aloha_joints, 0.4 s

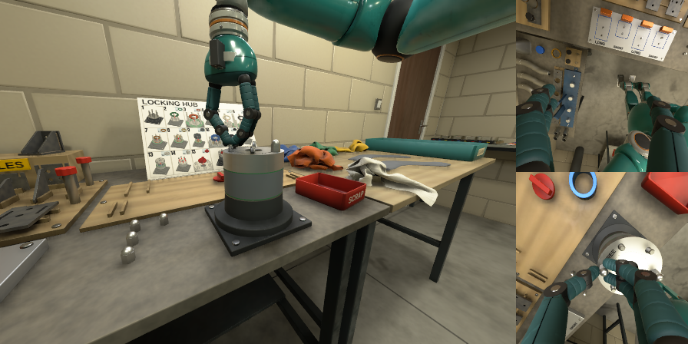R joints 95 75 -56 113 100 -99 -148, 446 -227 1001, 1 0 -100, -87 -50 -1, 4, tips 0 -12 146, 12 9 147, -12 9 147. L joints 27 135 19 85 -44 113 -72, 339 403 1263, 0 0 -100, 0 -100 0, 126, tips 0 75 145, 12 -74 147, -12 -74 147. Torso joints 434. Base. Head -40 15. Camera 175 -60 1020, 74 -62 -26, -64 -77 0
[0.473, 2.356, 0.329, 1.484, -0.769, 1.978, -1.258, 1.00, 0.000, 0.075, 0.145, 0.012, -0.074, 0.147, -0.012, -0.074, 0.147, 1.660, 1.302, -0.971, 1.979, 1.754, -1.736, -2.579, 0.03, 0.000, -0.012, 0.146, 0.012, 0.009, 0.147, -0.012, 0.009, 0.147, 0.434, 0.000, 0.000, 0.000, -0.698, 0.262]

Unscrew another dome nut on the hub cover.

[0.474, 2.357, 0.329, 1.483, -0.769, 1.979, -1.258, 1.00, 0.000, 0.075, 0.145, 0.012, -0.074, 0.147, -0.012, -0.074, 0.147, 1.703, 1.319, -1.024, 1.978, 1.769, -1.713, -1.838, 0.15, 0.000, -0.018, 0.146, 0.012, 0.019, 0.146, -0.012, 0.017, 0.147, 0.434, 0.000, 0.000, 0.000, -0.697, 0.262]
